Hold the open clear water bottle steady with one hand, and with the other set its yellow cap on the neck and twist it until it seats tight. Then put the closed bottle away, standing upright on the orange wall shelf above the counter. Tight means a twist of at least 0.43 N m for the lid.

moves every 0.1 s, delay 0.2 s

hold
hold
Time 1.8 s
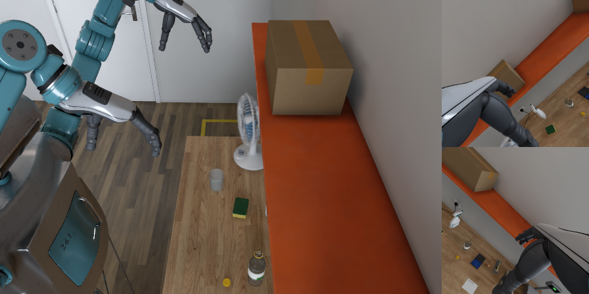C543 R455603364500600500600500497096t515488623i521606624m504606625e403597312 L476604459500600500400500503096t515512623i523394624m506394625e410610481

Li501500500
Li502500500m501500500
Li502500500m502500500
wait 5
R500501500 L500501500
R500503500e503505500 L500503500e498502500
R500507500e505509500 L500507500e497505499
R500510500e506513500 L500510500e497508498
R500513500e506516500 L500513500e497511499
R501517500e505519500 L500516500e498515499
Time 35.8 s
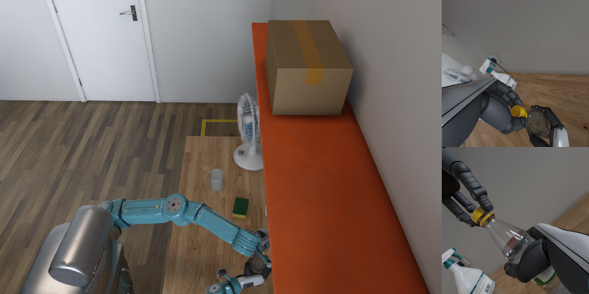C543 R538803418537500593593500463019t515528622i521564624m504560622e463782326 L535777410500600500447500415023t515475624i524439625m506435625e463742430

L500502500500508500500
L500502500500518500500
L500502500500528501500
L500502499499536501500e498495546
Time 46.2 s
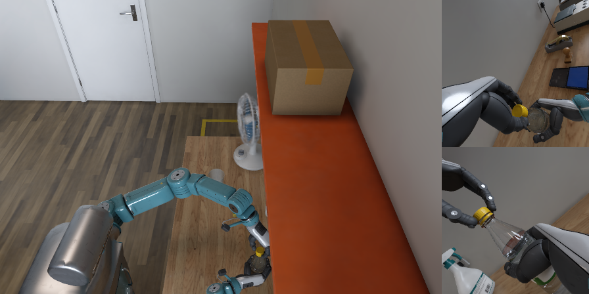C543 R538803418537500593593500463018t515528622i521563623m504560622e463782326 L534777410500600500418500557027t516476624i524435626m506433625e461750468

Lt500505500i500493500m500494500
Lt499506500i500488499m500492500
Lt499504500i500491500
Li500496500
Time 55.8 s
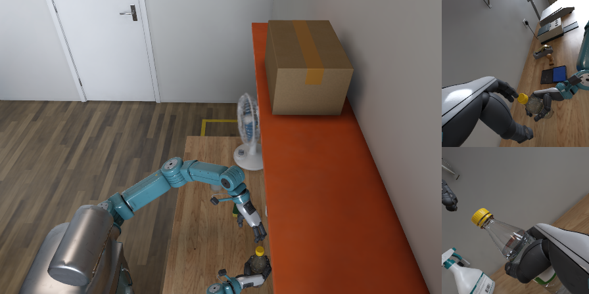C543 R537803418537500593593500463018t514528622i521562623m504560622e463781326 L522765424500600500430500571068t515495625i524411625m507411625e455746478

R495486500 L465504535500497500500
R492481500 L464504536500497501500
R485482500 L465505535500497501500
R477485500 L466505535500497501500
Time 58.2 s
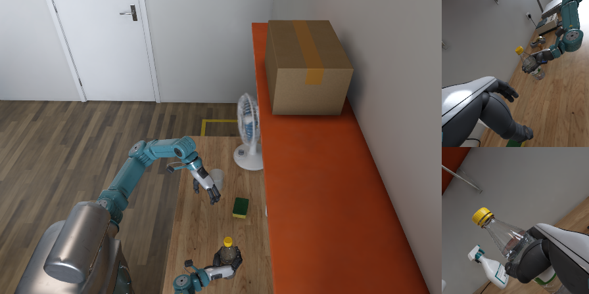C543 R509786418537500593593500463018t514528622i521562623m504560622e463767317 L483765464500600500421500561068t515495625i524411625m507411625e415755513

R500474500e494474501 L500475500e502479497
R500472500e494472500 L500473500e503478497
R500473500e494473501 L499474499e501478497
R500476500e494475501 L499476500e500478498
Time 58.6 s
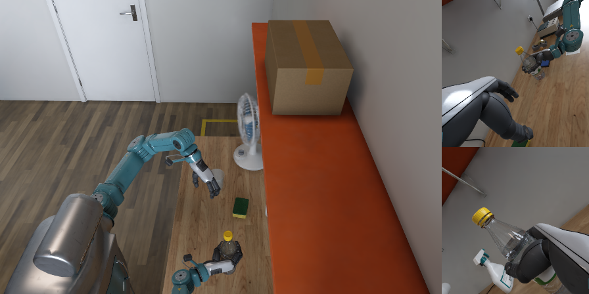C543 R509775418537500593593500463018t514528622i521562623m504560622e460758317 L483754464500600500421500561068t515495625i524411625m507411625e415747512

R499477500e495475501 L500477500e500478498
R499479500e495477501 L500480500e499479498
R500477499e495476501 L500478500e500479498
R500476500e495475501 L500477500e500478498
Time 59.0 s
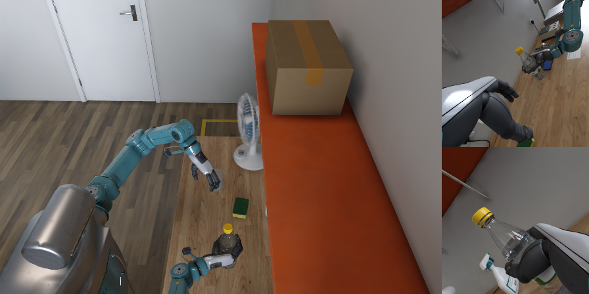C543 R509765418537500593593500463018t514528622i521562623m504560622e458747317 L483744464500600500421501561068t515495625i524411625m507411625e416738511

R500476500e496475501 L500477500e500478498
R500481500e496479501 L500481500e500481499
R500480499e496479501 L500480500e500481499
R500477500e496476501 L500478500e500479498
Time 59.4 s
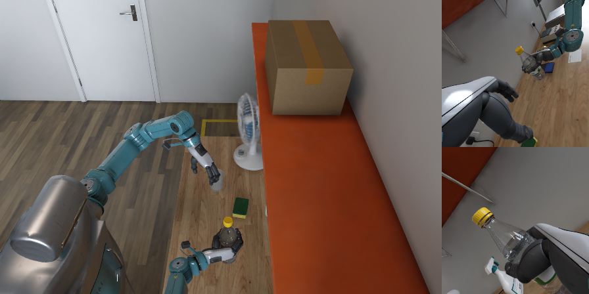C543 R509756418537500593593500463018t514528622i521562623m504560622e456737318 L483735464500600500421500561068t515495625i524411625m507411625e415728511

R500475500e496475501 L499476500e501478498
R500477500e497476501 L499478499e500479498
R500480500e497479501 L500481500e500481499
R500480500e497479501 L500480500e501481498
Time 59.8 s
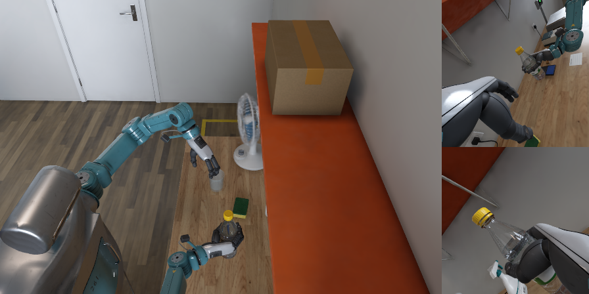C543 R509746418537500593593500463018t514528622i521562623m504560622e454728318 L483725464500600500421501561068t515495625i524411625m507411625e416720510

R500478500e497477501 L500479500e500479499
R499477500e497476501 L500478500e500478498
R499477500e497475501 L500477500e501478498
R500476499e498475501 L500476500e501478498
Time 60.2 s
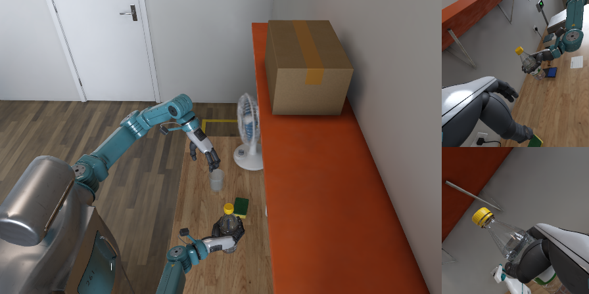C543 R509738418537500593593500463018t514528622i521562623m504560622e453719318 L483717464500600500421500561068t515495625i524411625m507411625e416711509

R501479499e498478500 L500480500e501481499
R500479500e498479500 L500480500e501481499
R500479500t505513497e498478501 L500479500e501480499
R500478500e498477501 L500478500e501479499
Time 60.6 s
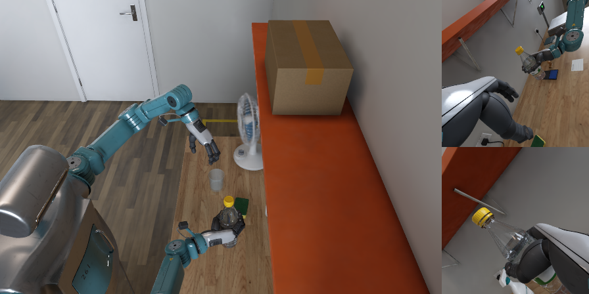C543 R509729418537500593593500463018t514528622i521562623m504560622e452710318 L483708464500600500421500561068t515495625i524411625m507411625e416703509

R500476500e498475501 L500477500e501478498
R499476500e499475501 L499477500e501478499
R499479500e499478500 L499479499e501481499
R500481500e499481500 L500482499e501483499
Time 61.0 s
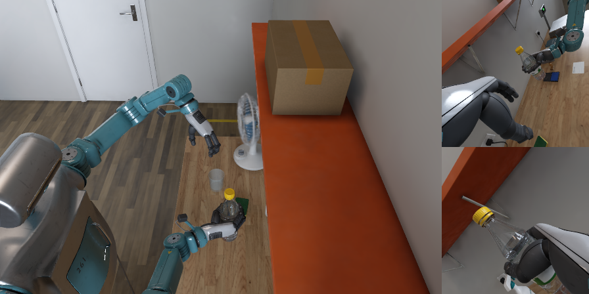C543 R509719418537500593593500463018t516528622i521562623m504560622e451701319 L484698464500600500421501561068t515495625i524411625m507411625e416694508

R500480500e499481500 L500482500e502483499
R500479500e499478500 L500480500e501481499
R500479500e499478500 L499480500e501481499
R500480500t502513497e499479500 L499480500e502481499
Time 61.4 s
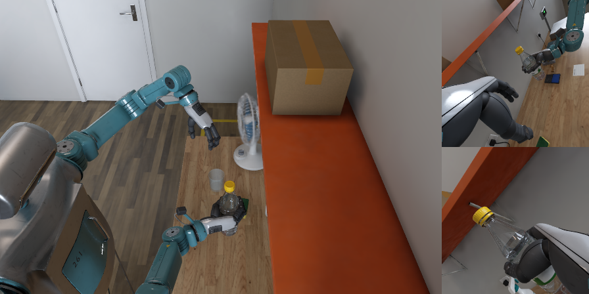C543 R509711418537500593593500463018t516528622i521562623m504560622e450692319 L484690464500600500421500561068t515495625i524411625m507411625e417686508

R500478500e499478500 L500478500e502480498
R500476500e499476500 L500476500e503479498
R500476500e500475500 L500477500e503478499
R499479500e500479500 L500480500e502482499
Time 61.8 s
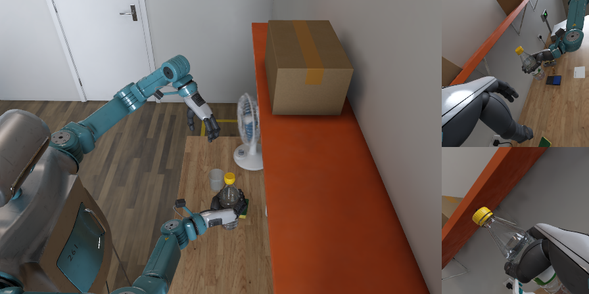C543 R509702418537500593593500463018t515528622i521562623m504560622e450684319 L484681464500600500421500561068t515495625i524411625m507411625e417678507

R499483500e500482500 L500483500e503485499
R500485500e499483500 L500486500e502487499
R500488500e499486501 L500489500e499488500
R500492500e500492501 L499493500
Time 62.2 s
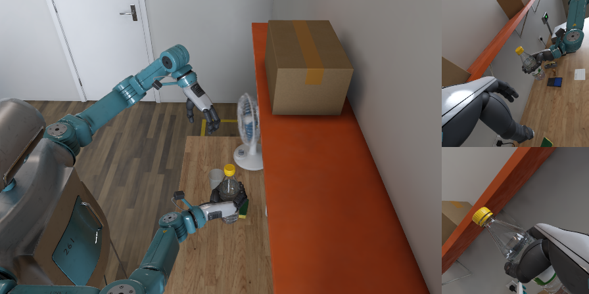C543 R509694418537500593593500463018t515528622i521562623m504560622e450675319 L484673464500600500421500561068t515495625i524411625m507411625e418670507

R499496500e500495500 L499496500e501497499
hold
hold
hold
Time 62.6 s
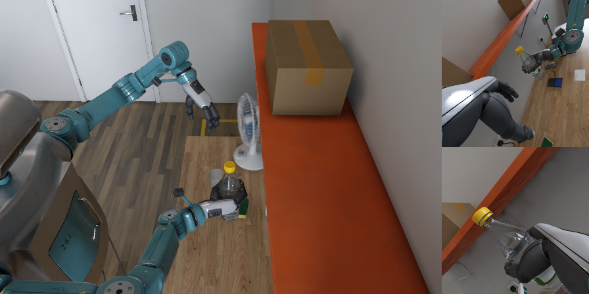C543 R509691418537500593593500463018t515528622i521562623m504560622e450672319 L484670464500600500421500561068t515495625i524411625m507411625e418668507

R500498500
hold
R500496500 L499497500
R500490500e500491500 L500491500e505497497
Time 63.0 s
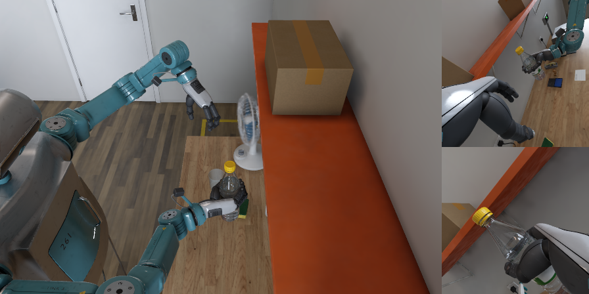C543 R509691418537500593593500463018t515528622i521562623m504560622e450671319 L484670464500600500421500561068t515495625i524411625m507411625e418667507

R500482500e500483499 L500482500e508491494
R499475499e500476499 L499476499e508486494
R499472499e500473499 L499473500e508482494
R499471500e500473499 L499473500e508481494
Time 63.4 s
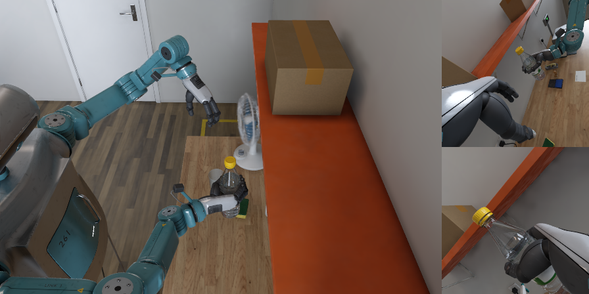C543 R509686418537500593593500463018t515528622i521562623m504560622e450668319 L484665464500600499421501561068t515495625i524411625m507411625e420666506

R500475500e500476500 L500476500e506481495
R500481500e500479500 L500481500e503483497
R500488500e500485501 L500488500e501488498
Le502496498
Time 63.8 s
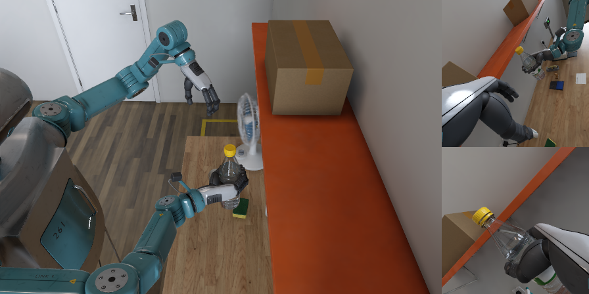C543 R509675418537500593593500463018t515528622i521562623m504560622e450657319 L484654464500600500421501561068t515495625i524411625m507411625e423658503

hold
R500499500
hold
hold
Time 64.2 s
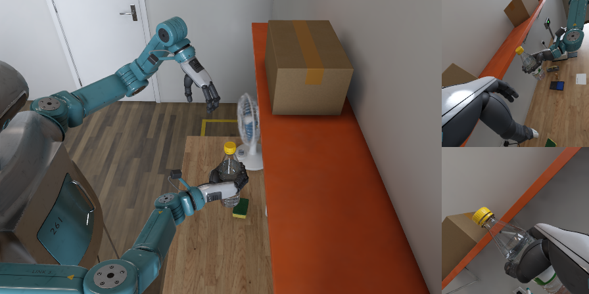C543 R509674418537500593593500463018t515528622i521562623m504560622e449654319 L484652464500600500421500561068t515495625i524411625m507411625e423656503

R499489495
R499478490500501500500
R499466484501503500500
R499459481501503501500
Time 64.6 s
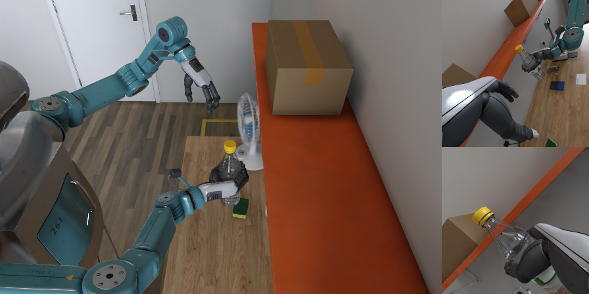C543 R509670417537500593593500463018t515528622i521562623m504560622e449653318 L484652464500600500421501561068t515495625i524411625m507411625e423656503

R499452478501503501500e495460481
R499449477500503500500e491448485
R499449476500503500500e485439488
R500449475501504501500e481443488
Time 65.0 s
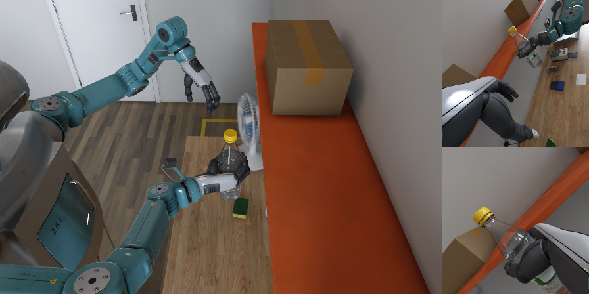C543 R509653408542498591591502458018t515528622i521562623m504560622e448641311 L484652464500600500421501561068t515495625i524411625m507411625e423656503

R501448475501504501500e480455485
R503449475501504500500e480464484
R512454476501503500500e479466491
R524460477501503501500e484474497
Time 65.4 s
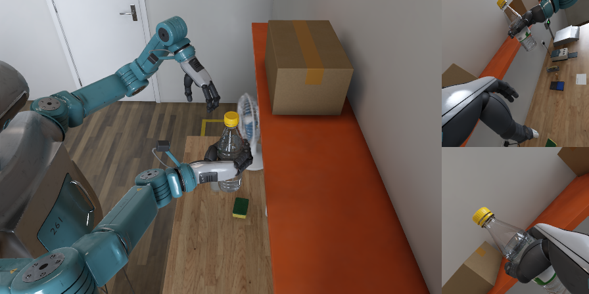C543 R509632398546497589589503454018t515528622i521562623m504560622e441619305 L484652464500600500421501561068t515495625i524411625m507411625e423656503

R538473482e496491504
R548486488500501500500e507505511
R550498493
R546502496
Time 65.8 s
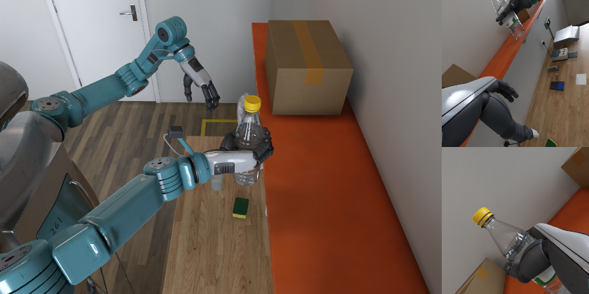C543 R521617389549495587587504451018t515528622i521562623m504560622e436610302 L483652464500600500421501561068t515495625i524411625m507411625e423656503

R540505497
R533505498
R527505498
R522506499
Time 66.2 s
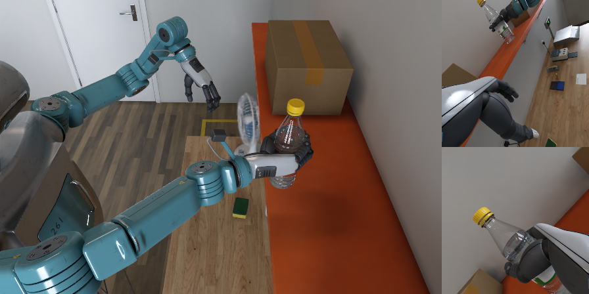C543 R540618387549495587587504451018t515528622i521562623m504560622e441616310 L484652464500600500421500561068t515495625i524411625m507411625e423656503

R514509499
R505510500
R500506500
hold
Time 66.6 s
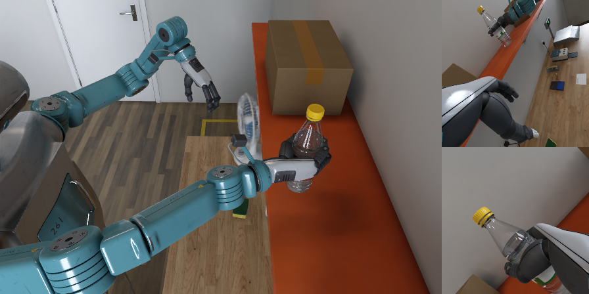C543 R549621387549495587587504451018t515528622i521562623m504560622e445622317 L484652464500600500421500561068t515495625i524411625m507411625e423656503

hold
hold
R500503500
R500506500
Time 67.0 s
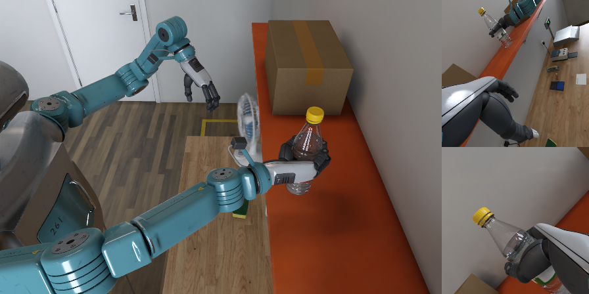C543 R548622387549495587587504451018t515528622i521562623m504560622e445623316 L484652464500600500421501561068t515495625i524411625m507411625e423656503

R499508500
R499506500
R499505500
R500503500
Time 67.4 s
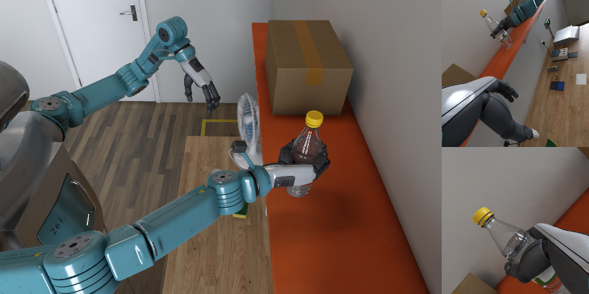C543 R548625387550495587587504451018t515528622i521562623m504560622e446625316 L484652464500600500421500561068t515495625i524411625m507411625e423656503

hold
hold
hold
R500502500t501511498i500494499m500501500
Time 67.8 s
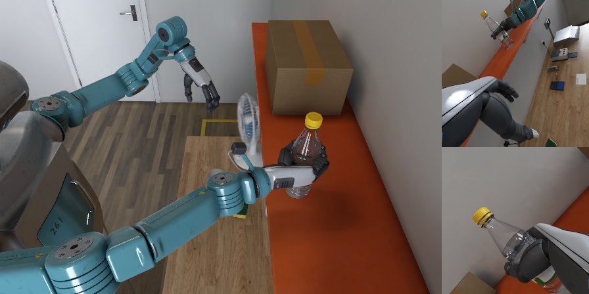C543 R548626387550495587587504451018t516528622i521562623m504560622e446626316 L484652464500600500421501561068t515495625i524411625m507411625e423656503

Rt500496503i500511502m500512502
Rt500469503i501541498m500536501
Rt499447492i500556488m500556492
Rt501446483i500551483m500554485
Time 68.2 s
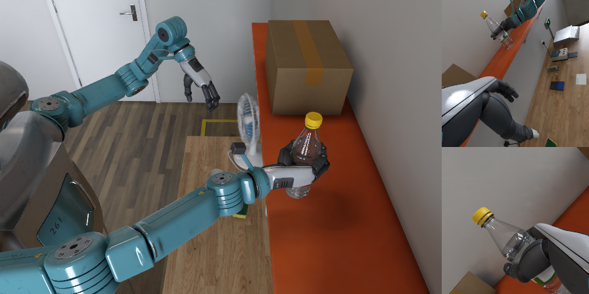C543 R548626387550496587587504451030t516524624i521570624m504568624e446626316 L484652464500600500421501561068t515495625i524411625m507411625e423656503

Rt499468485i499529486
Rt498485488i500512492
Rt500495494m500506496
Rt500497497i500501499
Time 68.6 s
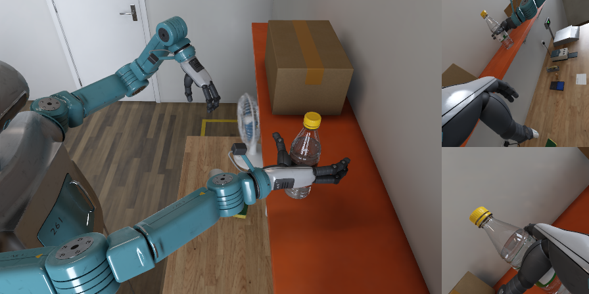C543 R548626387550496587587504451096t515467611i521628609m504627611e446626316 L484652464500600500421500561068t515495625i524411625m507411625e423656503

R499500497
R496500493
R492498487
R488498481t501500499
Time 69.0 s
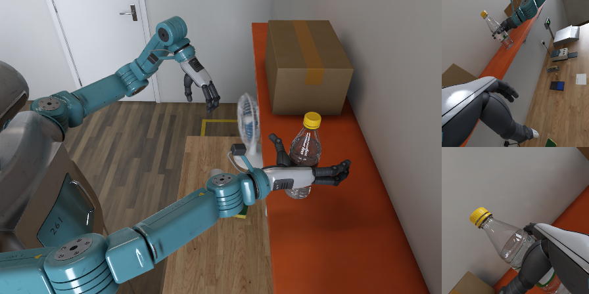C543 R548626386550496587587504451096t515464607i521630607m504631608e446626315 L484652464500600500421501561068t515495625i524411625m507411625e423656503

R485498475e490489472
R483498470
R481498467500500500500
R480497465
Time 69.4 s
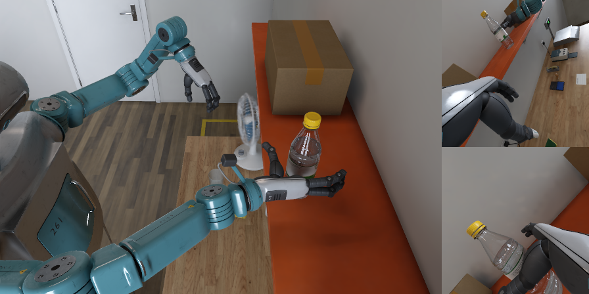C543 R543626377550496587587504450096t516464606i521630607m504631608e443623306 L484652464500600500421501561068t515495625i524411625m507411625e423656503

R482498468
R484498473
R488499480
R491499485
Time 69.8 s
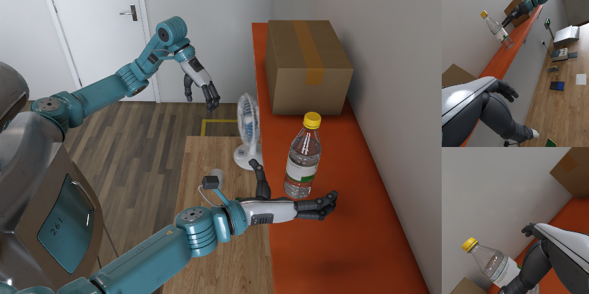C543 R535625363550495586587504450096t516464606i521630607m504631608e436620291 L484652464500600500421501561068t515495625i524411625m507411625e423656503

R495499491
R498500496
R500500499
hold
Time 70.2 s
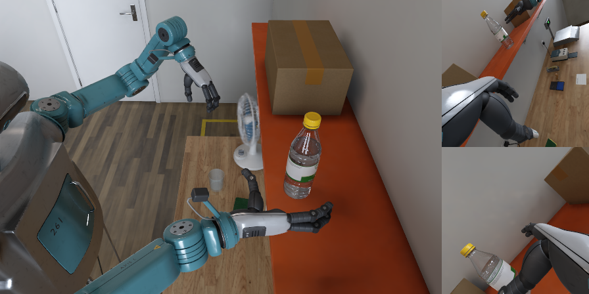C543 R531624358550495587587504450096t516464606i521630607m504631608e432620284 L484652464500600500421501561068t515495625i524411625m507411625e423656503

hold
hold
hold
hold
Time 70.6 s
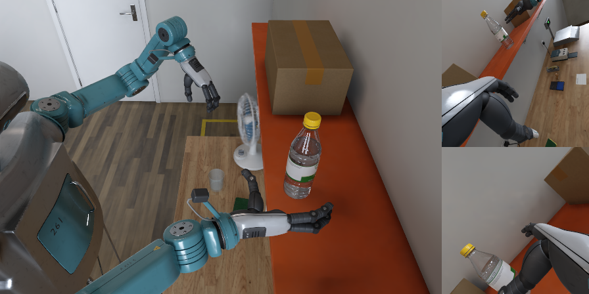C543 R531624358550495587587504450096t516464606i521630607m504631608e432620283 L484652464500600500421501561068t515495625i524411625m507411625e423656503

hold
hold
hold
hold
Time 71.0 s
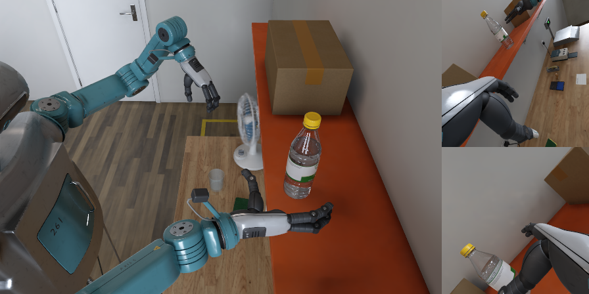C543 R531624358550495587587504450096t516464606i521630607m504631608e432620283 L484652464500600500421501561068t515495625i524411625m507411625e423656503

done
